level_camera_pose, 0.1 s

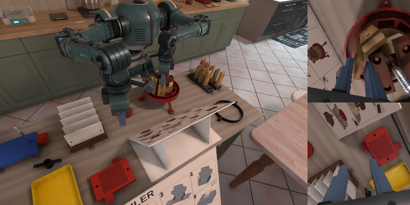R -80 390 314, 0 100 0, 21 0 -98, 36. L 72 474 622, 1 100 0, 9 0 100, 20. Base. Camera 677, 4 71 70, 100 -6 0
R480598328500600500521500402036 L518618406501600500509500600020 B500500500

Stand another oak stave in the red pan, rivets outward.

L519612406501600500508500600020
